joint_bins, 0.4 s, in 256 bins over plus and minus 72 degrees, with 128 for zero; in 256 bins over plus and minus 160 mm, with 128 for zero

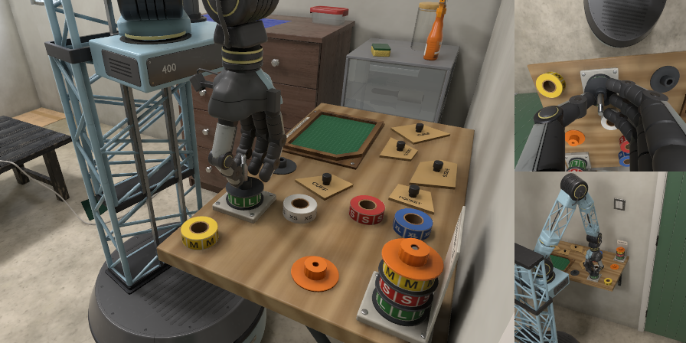R joints 37 23 22 140 -26 20 -87, 448 -122 75, -1 0 -100, -9 100 0, 25, tips 0 -23 175, 30 18 176, 0 26 178, -30 18 176. Torso joints 541. Camera 834 -524 400, -57 64 -51, 75 66 0

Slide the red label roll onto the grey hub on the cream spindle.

119 130 132 116 133 138 134 100 128 116 129 128 142 129 128 139 129 128 142 129 128
